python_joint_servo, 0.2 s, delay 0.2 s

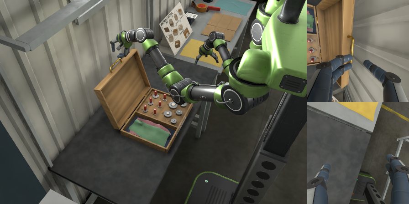R joints 48 8 99 24 -86 106, 414 -575 171, -8 -28 -96, -90 -39 19, 126, tips 0 -75 146, 12 74 146, -12 74 146. L joints -28 47 73 146 56 32, 801 -72 452, 51 0 -86, 86 2 51, 26, tips 0 22 146, 12 -21 146, -12 -21 147. Torso joints 812. Base. Camera 64 947 1357, 31 -62 -73, -89 -45 0
right.servo_j([0.837, 0.136, 1.724, 0.421, -1.508, 1.843])
right.gripper.move(0.126)
right.move_thumb(0.000, -0.075, 0.146)
right.move_index(0.012, 0.074, 0.146)
right.move_middle(-0.012, 0.074, 0.146)
left.servo_j([-0.494, 0.815, 1.267, 2.552, 0.978, 0.551])
left.gripper.move(0.026)
left.move_thumb(0.000, 0.022, 0.146)
left.move_index(0.012, -0.021, 0.146)
left.move_middle(-0.012, -0.021, 0.147)
torso.move(0.812)
base.move(0.000, 0.000, 0.000)

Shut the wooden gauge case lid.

right.move_index(0.012, 0.074, 0.147)
left.servo_j([-0.493, 0.853, 1.239, 2.635, 1.082, 0.487])
left.move_thumb(0.000, 0.021, 0.145)
